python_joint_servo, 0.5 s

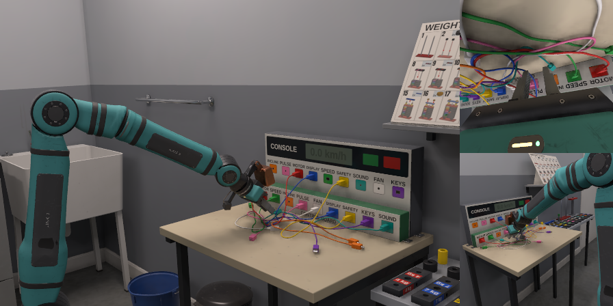R joints 0 3 116 19 17 -24, 800 26 44, 70 10 -71, -14 99 0, 27. Camera 67 -1405 531, 38 91 -18, 92 -39 -4
arm.servo_j([-0.007, 0.056, 2.021, 0.332, 0.293, -0.419])
arm.gripper.move(0.027)

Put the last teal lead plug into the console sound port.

arm.servo_j([0.033, 0.126, 1.932, 0.913, 0.503, -1.236])
